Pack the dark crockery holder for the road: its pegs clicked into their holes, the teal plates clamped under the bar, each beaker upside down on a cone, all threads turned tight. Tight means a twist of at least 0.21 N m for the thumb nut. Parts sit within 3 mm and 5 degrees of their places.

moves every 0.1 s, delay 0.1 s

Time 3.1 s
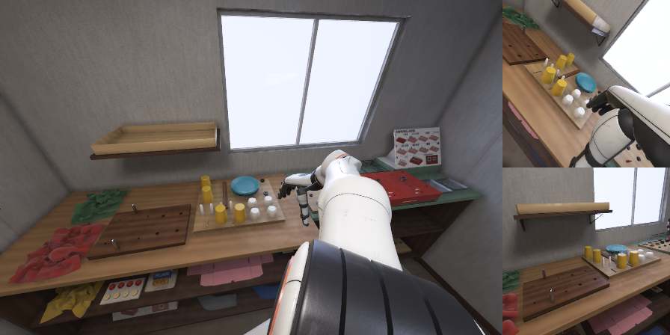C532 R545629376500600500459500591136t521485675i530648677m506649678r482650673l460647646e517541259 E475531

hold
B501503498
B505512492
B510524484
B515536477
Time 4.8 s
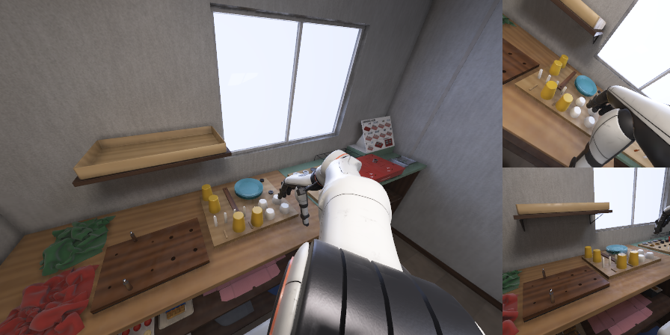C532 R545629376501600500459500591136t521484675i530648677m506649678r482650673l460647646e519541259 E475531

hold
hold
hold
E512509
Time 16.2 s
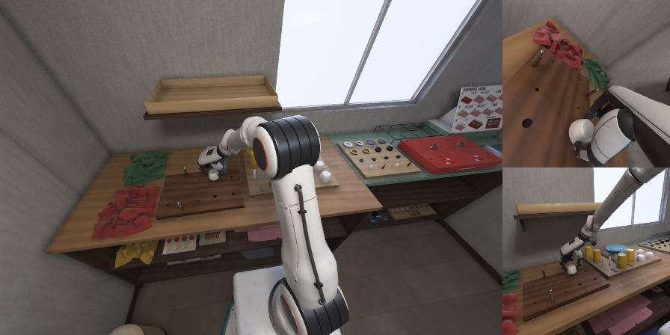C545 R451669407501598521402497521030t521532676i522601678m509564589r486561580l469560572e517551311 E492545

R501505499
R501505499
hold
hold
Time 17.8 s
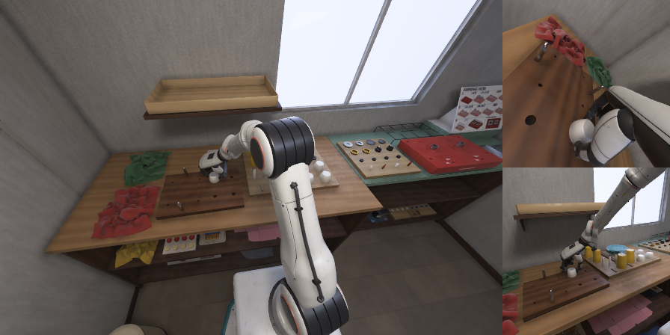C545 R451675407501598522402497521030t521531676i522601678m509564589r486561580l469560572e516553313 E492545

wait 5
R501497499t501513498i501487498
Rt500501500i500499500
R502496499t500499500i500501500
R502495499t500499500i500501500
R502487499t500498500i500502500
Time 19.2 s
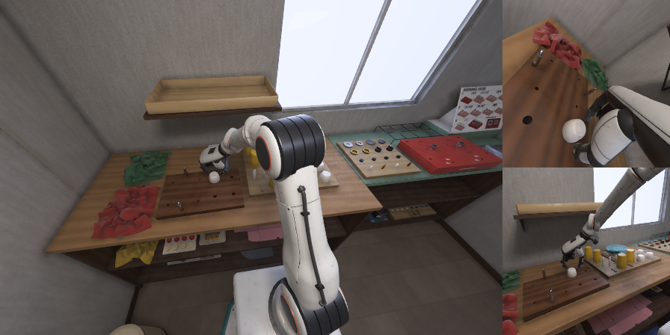C545 R455665407501597522402497521040t521524677i522608678m509563592r486559582l469558574e518550309 E492545

R547478504m500500509r500499505l500499505
R551481503500502500500m500500508
R552484502m500500506r500500503l500500502
R552486501500502499500m500500503r500500503l501500502
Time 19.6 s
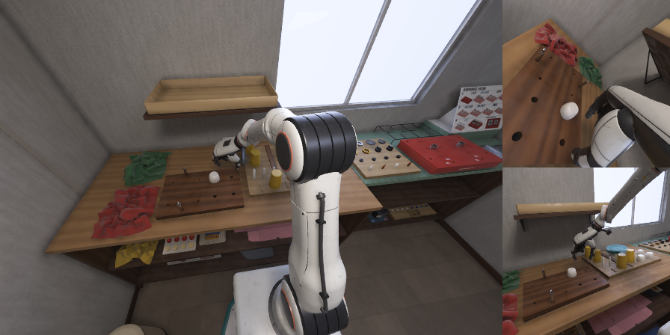C545 R474656409501597524403495523050t521518677i521615678m509562603r486557588l469556580e526545303 E492545

R554486500500503499500r500500503l501500502
R553487498500503499500r500500503l501500502
R554488497500503499500r500500503l500500502
R554490496499503499500l500500502
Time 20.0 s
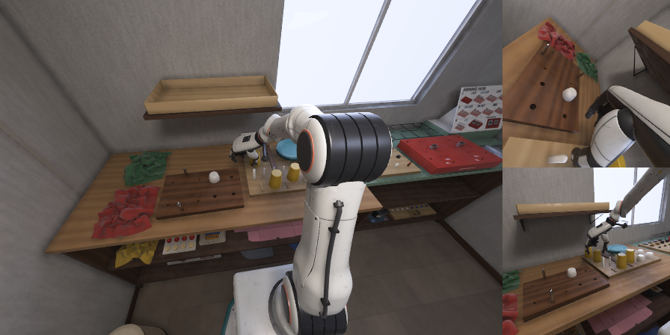C545 R497650409502597525404495527050t521518676i521615678m509562605r486557592l470556583e533542298 E492545

R554491496499503499500
R553493495499503499500
R554494494499504498500
R554496493499504498500
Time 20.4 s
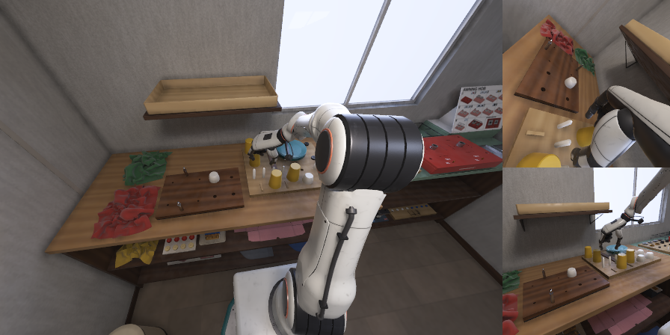C545 R520647407503597525405495531050t521518677i521615678m509562605r486557593l469556584e538540293 E492545

R553497493499504499500
R553499493499504499500
R553501493499504499500
R553503492499505499500
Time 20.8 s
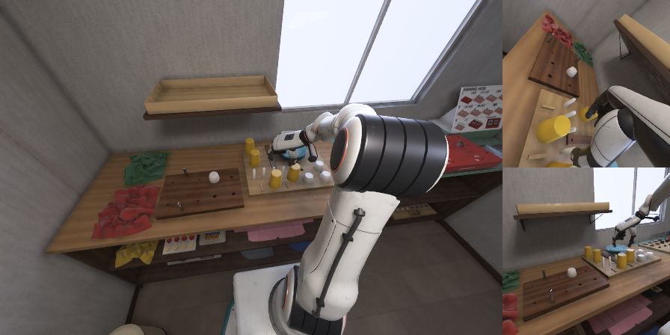C545 R542645404505597525407495536050t521518677i521615678m509562605r486557593l469556584e543540292 E492545

R554504493499505499500
R554506494499505499500
R552509495498505500500
R552510497499505500500
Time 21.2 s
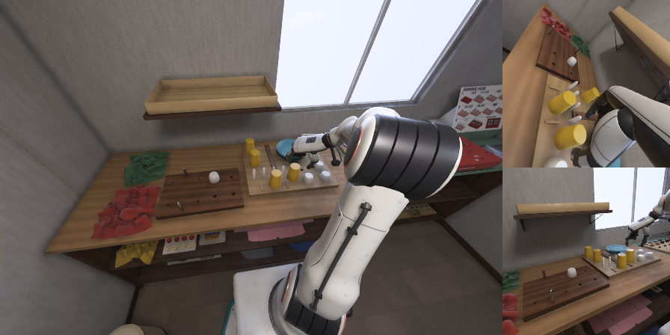C545 R565648401506597523410495543050t521518677i521615678m509562605r486557593l469556584e549541293 E492545

R552513499499504499500
R551515502499504499500
R550518506499505499500
R547520509499504499500
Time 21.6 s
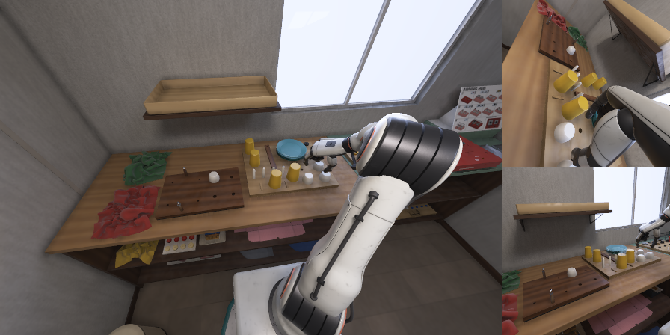C545 R588653401507597522413495549050t521518677i521615678m509562605r486557593l469556584e559546299 E492545

R543522511499504499500
R532521509
R520518507500502499500
R509509503
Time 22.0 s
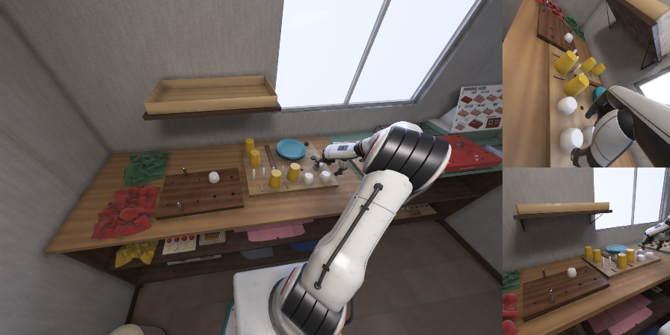C545 R604663405507598519415496553050t521518677i521615678m509562605r486557593l469556584e570555307 E492545

R502502501
hold
hold
hold
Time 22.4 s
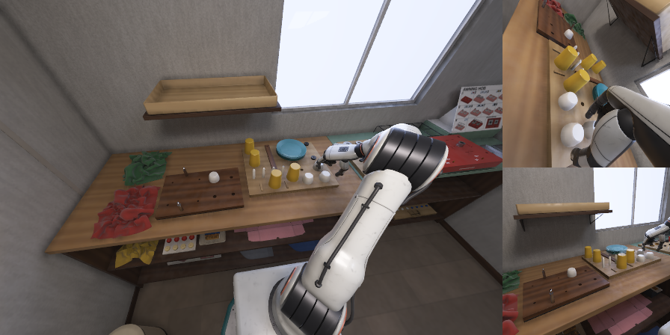C545 R606665406508598519416496553050t521518677i521615678m509562605r486557593l469556584e572557309 E492545

hold
R498499499
R497499499
hold
hold
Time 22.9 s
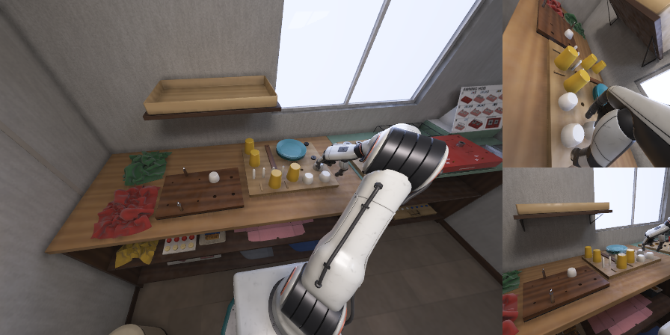C545 R605665406508598520416496553050t521518677i521615678m509562605r486557593l469556584e572557308 E492545

hold
R500510501500500499500t500505500i500495500
R500521502
R499525501t500505500i500495500
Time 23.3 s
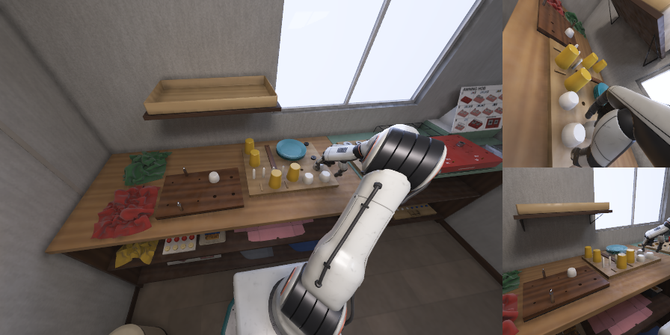C545 R606668406509598519416497553046t521520677i521613678m509562605r486557593l469556584e572557309 E492545

R500520500t500504500i500494500
R500511499t500504500i500494500
Rt500504500i500494500
Rt500504500i500494500
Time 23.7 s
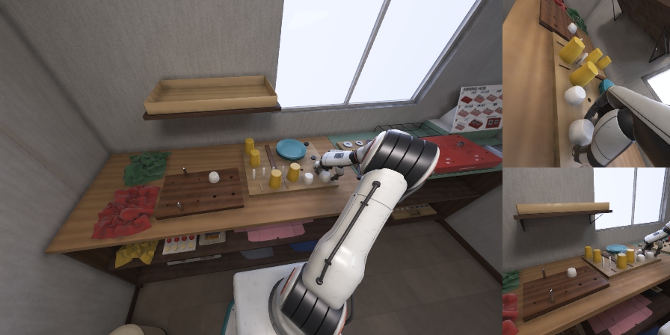C545 R606675407509598519416497553038t521525677i521606678m509562605r486557593l469556584e574560312 E492545

Rt500504500i500494500
R499499499t500505500i500493500
Rt501500500i500498499
Rt501509499i501490498m500500499r500500499l501500499
Rt501519496i502481495m500500495r500500496l501501496
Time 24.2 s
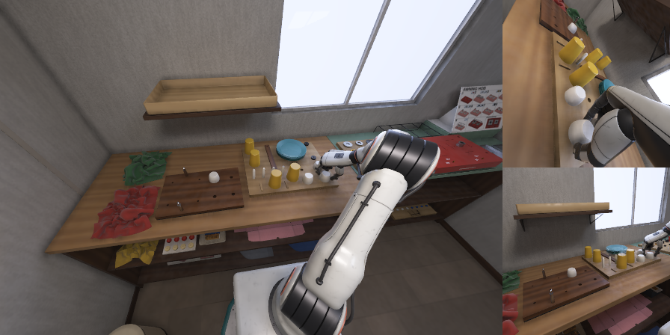C545 R606675407509598519416497553033t521528677i521601679m509562605r486557593l469556584e574560312 E492545

Rt502526494i503475493
Rm500500495r500500496l501501496
Rt502525495i503475494m500500496r500500496l501501497
Rm500500496r500500496l500501497
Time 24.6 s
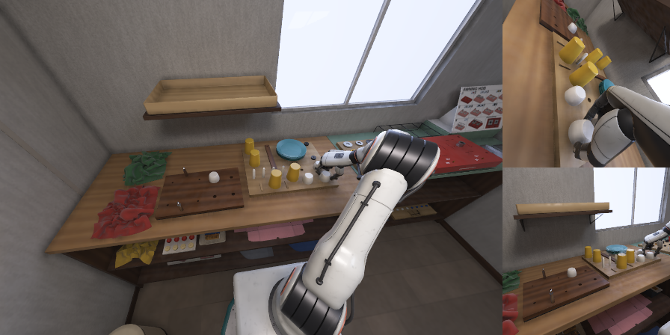C545 R606675407509598519416497553030t521530676i521599678m509562600r486557589l470557580e574560312 E492545

R499498499m500500496r499501496l500500497
R499492499t502525494m500500496r499501496l500500497
R499486499m500500496r500501496l500501497
R499482499m500500496r500501496l500501497
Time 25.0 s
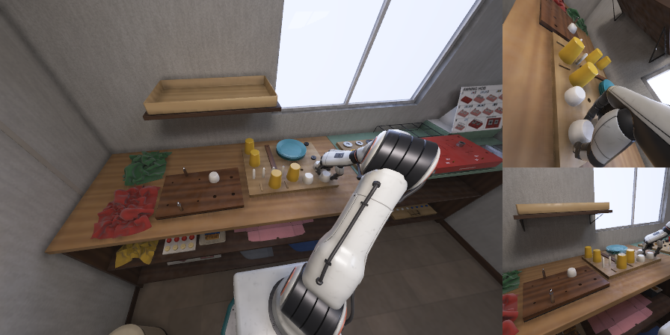C545 R605674406509598519416497553030t521530677i521599678m509562594r486558584l470558576e574560311 E492545

R496482501
R487478508500499500500m500501497r499502498l500501498
R476475515
R466473519
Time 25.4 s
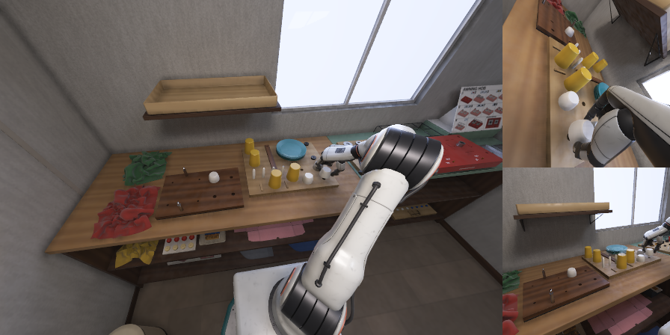C545 R603666408509598520415497553030t521530676i521599678m509563590r486559581l469559573e571557310 E492545

R459474521500499500500t501525494i504474493m500501500r500502499
R454475521
R453479518500499500500
R451482514501498500500
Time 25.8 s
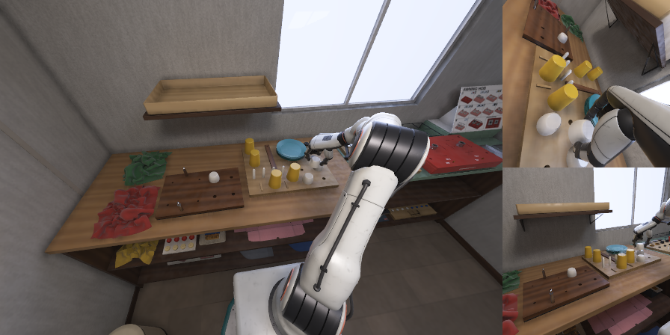C545 R587656418509598519415498552031t521530676i521599678m509564589r486561579l469560572e563554310 E492545

R448484511501498500500
R446488507501498501500
R446490505501497501500
R447493501
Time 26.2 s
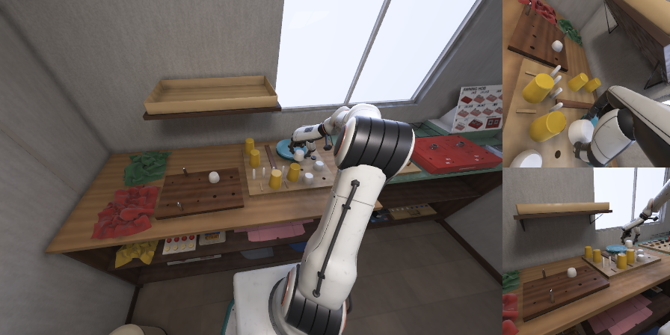C545 R565649423509598519413498550031t521530676i521599678m509564589r486561579l469560572e553550309 E492545

R446495498501497501500
R445498495501497501500
R446499493500497500500
R446500491500497500500
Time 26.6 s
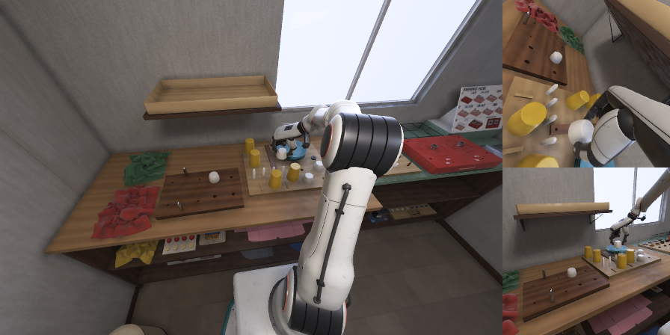C545 R541648424508598520411498546031t521530676i521599678m509564589r486561579l469560572e545547306 E492545

R447502490501497501500
R447504488501497501500
R448507487501497501500
R448510487
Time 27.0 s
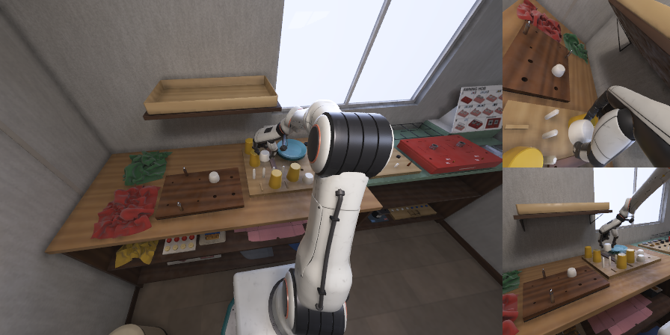C545 R518649420508598520410498543031t521530676i521599678m509564589r486561579l469560572e538544303 E492545

R449513487500498501500
R452517487500497500500
R452521488
R454525488501498501500
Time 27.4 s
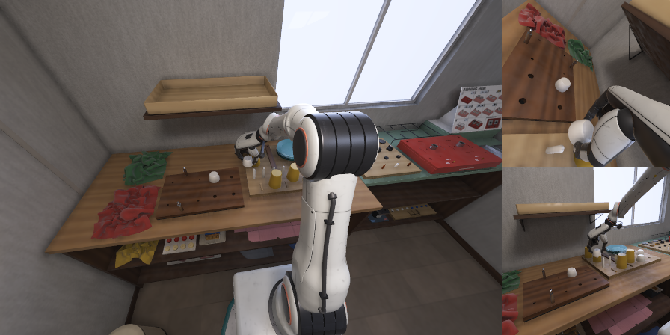C545 R495655415508598521408499540031t521530676i521599678m509564589r486561579l469560572e532544302 E492545

R458526489
R469525492
R479520495
R491511497
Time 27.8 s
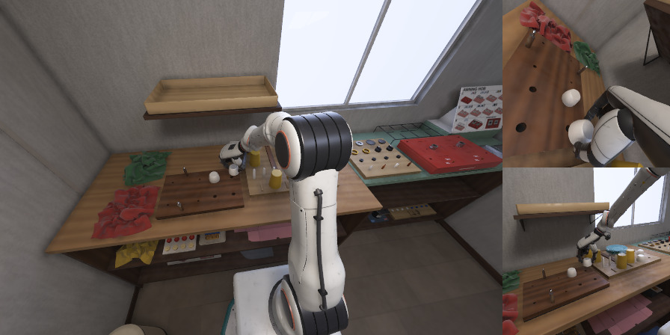C545 R477666412507598521408499538031t521530676i521599678m509564589r486561579l469560572e525546306 E492545

hold
hold
hold
hold
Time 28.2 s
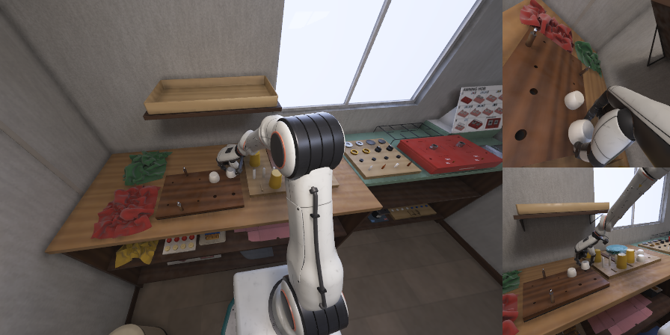C545 R475669411507597522408498538031t521530676i521599678m509564589r486561579l469560572e524547307 E492545

hold
hold
R502499499
hold
hold
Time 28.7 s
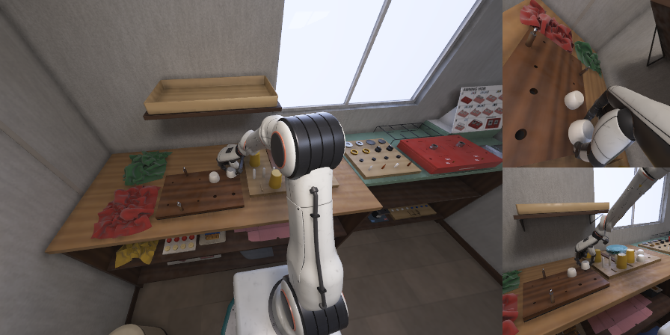C545 R475669411506597522408498538031t521530676i521599678m509564589r486561579l469560572e524547307 E492545

hold
R500500499500499500500
R499501499
R499503499
R500504499500500501500
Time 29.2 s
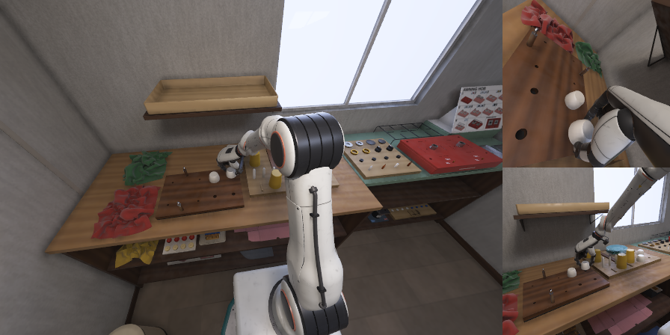C545 R475670411506597521407498537031t521530676i521599678m509564589r486561579l469560572e524548308 E492545

R501506499
R501506499
Rt500525494
R501500499
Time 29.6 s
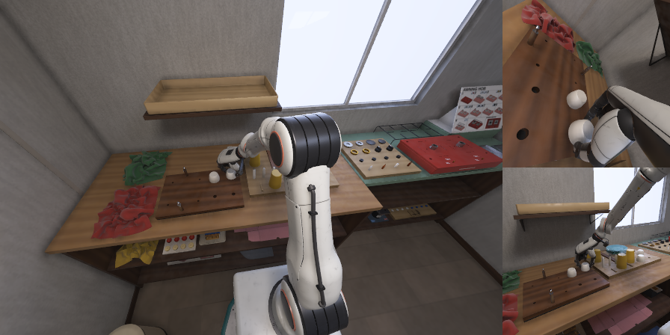C545 R474672411505598521407497537031t521530676i521599678m509564589r486561579l469560572e524548309 E492545

hold
hold
R501505499
R501511499
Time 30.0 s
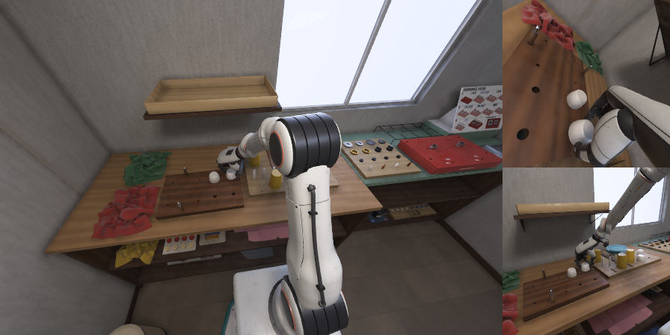C545 R474673411505598521407497537031t520530676i521599678m509564589r486561579l469560572e524548309 E492545

R501515499
R501515499
R502516499t505525495
R502512500
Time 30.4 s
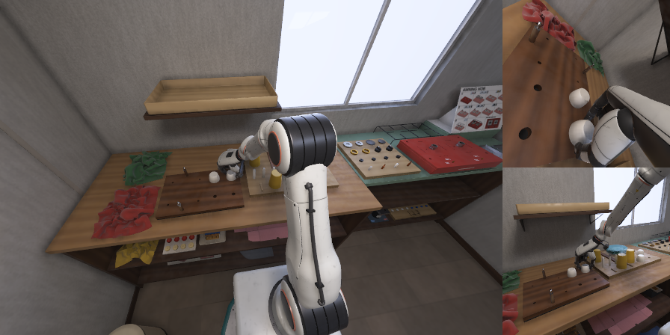C545 R474676411505597522407496537031t519529676i521599678m509564589r486561579l469560572e523550311 E492545

R502505500
R502498499
R502497499
hold
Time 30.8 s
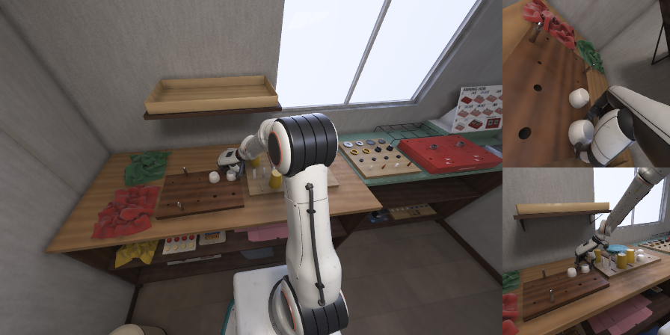C545 R474675411505598521407497537031t520529676i522599678m509564589r486561579l469560572e524549310 E492545

hold
Rt502519497i502481496
R502497500t501506499i501493499
Rt500499500i500501500
R501495500t500498500
R502488499t500498500i500501500
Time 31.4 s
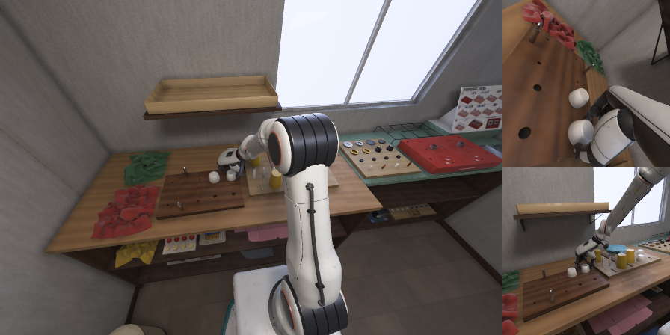C545 R474675411505598521407497537033t520528676i522601678m509564589r486561579l469560572e524549310 E492545

R503480499t500498500i500502500
R512474501t500495500i500507500m500499502r500499502l500499502
R523471505t501490500i500512500m500499508r500500505l500500504
R534471507i500512500m500497511r500499506l500498505
